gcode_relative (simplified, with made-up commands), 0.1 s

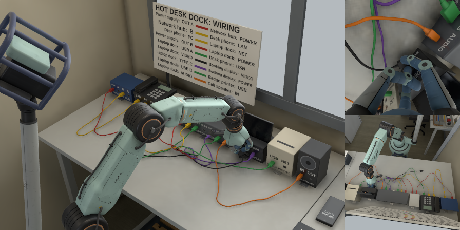R 619 -156 41, 25 2 -97, 97 -1 25, 24, tips 0 28 102, 11 -3 145, -6 18 145. Base. Camera -504 -883 1179, 59 56 -58, 65 -76 -7

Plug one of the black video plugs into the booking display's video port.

G91 G1 X-2.0 Y-0.3 Z0.5 A0.0 B0.0 C0.0 S8.9
